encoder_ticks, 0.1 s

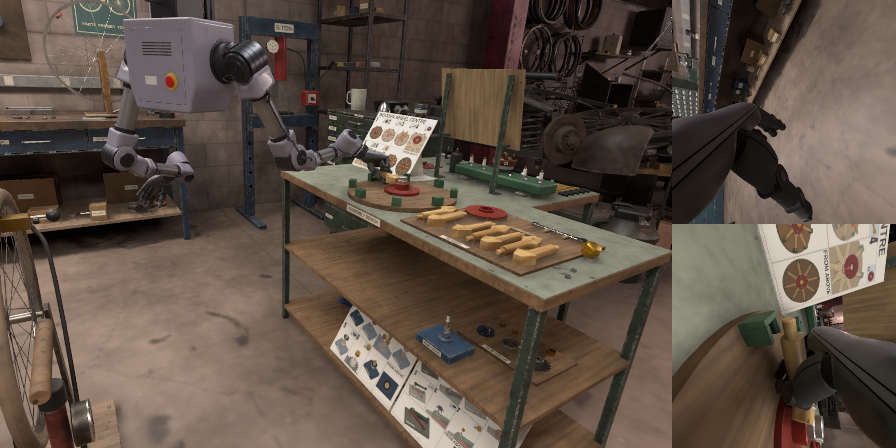R joints 25 7 67 -43 -67 19, 579 -467 835, -20 -59 -78, 91 -40 7, 0, tips 15 43 121, 21 56 124, 5 53 124, -12 43 56, -28 40 51. L joints -20 12 95 -24 -95 69, 188 446 667, -52 1 -85, -22 -97 12, 96, tips 15 12 123, 26 -105 124, 5 -106 125, -16 -106 122, -40 -102 103. Torso joints 433. Base. Camera -982 -1096 1232, 83 45 -33, 49 -87 4
2333,2124,2814,1557,1287,2262,0,15,43,121,21,56,124,5,53,124,-12,43,56,-28,40,51,1822,2185,3126,1772,966,2836,96,15,12,123,26,-105,124,5,-106,125,-16,-106,122,-40,-102,103,433,0,0,2048

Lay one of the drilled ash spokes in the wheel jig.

2333,2124,2814,1557,1287,2261,22,15,26,124,22,69,125,5,67,125,-12,40,62,-27,38,57,1822,2185,3126,1772,966,2836,96,15,12,123,26,-105,124,5,-106,125,-16,-106,122,-40,-102,103,433,0,0,2048
